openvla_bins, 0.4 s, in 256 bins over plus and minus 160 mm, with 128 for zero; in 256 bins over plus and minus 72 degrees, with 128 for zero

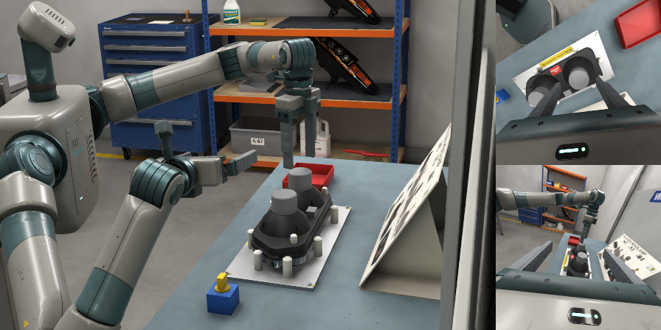R -56 -14 1329, 35 -18 92, 93 -2 -36, 128. L 128 -18 1679, 5 94 35, 61 -30 73, 87. Camera 775, -5 -93 -35

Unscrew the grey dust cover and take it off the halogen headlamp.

128 128 128 128 128 128 255 128 136 132 128 132 129 179
